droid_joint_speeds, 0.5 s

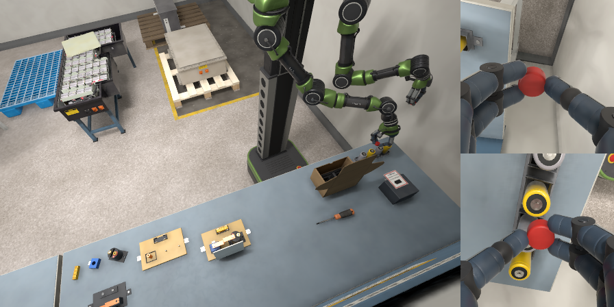R joints -50 35 58 -25 -60 -140, 526 255 141, 0 -1 -100, -96 -28 1, 15, tips 0 -15 145, 12 17 146, -12 16 147. L joints 39 5 119 -23 -88 -128, 425 533 244, 25 0 -97, -5 100 -1, 15, tips 0 14 145, 12 -17 147, -12 -18 147. Torso joints 783. Base. Camera 957 -722 1196, -56 17 -82, 38 92 -7

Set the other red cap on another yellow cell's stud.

[0.00, 0.02, -0.04, -0.01, 0.01, 0.00, 1.00, 0.000, 0.000, 0.000, 0.000, 0.000, 0.000, 0.000, 0.000, 0.000, 0.03, 0.06, -0.07, -0.03, 0.01, 0.04, 1.00, 0.000, 0.000, 0.000, 0.000, 0.000, 0.000, 0.000, 0.000, 0.000, 0.000, 0.000, 0.000, 0.000]
